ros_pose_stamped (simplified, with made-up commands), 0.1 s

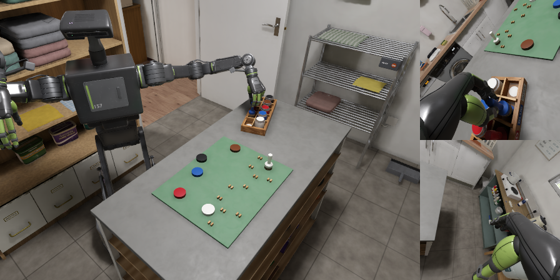R 410 -270 381, 0 0 -100, 100 0 0, 96, tips 15 -12 123, 21 106 124, 4 106 125, -13 107 122, -28 104 102. L 111 710 118, 4 1 -100, -100 -3 -4, 10, tips 16 -33 124, 24 -59 125, 6 -57 125, -10 -43 56, -22 -42 51. Base. Camera 1272 53 908, -74 26 -62, 34 94 0
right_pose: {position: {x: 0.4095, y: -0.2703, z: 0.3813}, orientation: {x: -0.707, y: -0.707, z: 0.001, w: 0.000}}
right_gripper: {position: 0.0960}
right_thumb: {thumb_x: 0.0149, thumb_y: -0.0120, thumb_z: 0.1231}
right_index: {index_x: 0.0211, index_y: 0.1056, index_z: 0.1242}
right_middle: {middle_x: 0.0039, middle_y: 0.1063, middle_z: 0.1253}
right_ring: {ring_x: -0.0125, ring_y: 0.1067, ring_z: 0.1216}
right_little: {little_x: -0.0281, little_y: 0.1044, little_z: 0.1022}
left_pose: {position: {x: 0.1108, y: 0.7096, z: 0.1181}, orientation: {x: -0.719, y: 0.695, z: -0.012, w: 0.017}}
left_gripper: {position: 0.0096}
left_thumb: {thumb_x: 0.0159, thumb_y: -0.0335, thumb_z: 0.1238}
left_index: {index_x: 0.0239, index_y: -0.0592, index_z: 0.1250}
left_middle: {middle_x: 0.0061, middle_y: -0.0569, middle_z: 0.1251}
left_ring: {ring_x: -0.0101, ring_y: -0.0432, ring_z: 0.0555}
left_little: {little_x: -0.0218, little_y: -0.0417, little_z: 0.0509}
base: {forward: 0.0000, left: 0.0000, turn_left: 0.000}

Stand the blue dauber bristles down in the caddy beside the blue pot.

right_pose: {position: {x: 0.4094, y: -0.2703, z: 0.3813}, orientation: {x: -0.707, y: -0.707, z: 0.001, w: 0.001}}
left_pose: {position: {x: 0.1111, y: 0.7102, z: 0.1009}, orientation: {x: -0.719, y: 0.695, z: -0.012, w: 0.017}}
left_gripper: {position: 0.0000}
left_thumb: {thumb_x: 0.0174, thumb_y: -0.0451, thumb_z: 0.1200}
left_index: {index_x: 0.0223, index_y: -0.0517, index_z: 0.1223}
left_middle: {middle_x: 0.0060, middle_y: -0.0517, middle_z: 0.1227}
left_ring: {ring_x: -0.0102, ring_y: -0.0435, ring_z: 0.0553}
left_little: {little_x: -0.0214, little_y: -0.0417, little_z: 0.0509}
base: {forward: 0.0000, left: -0.0001, turn_left: 0.000}
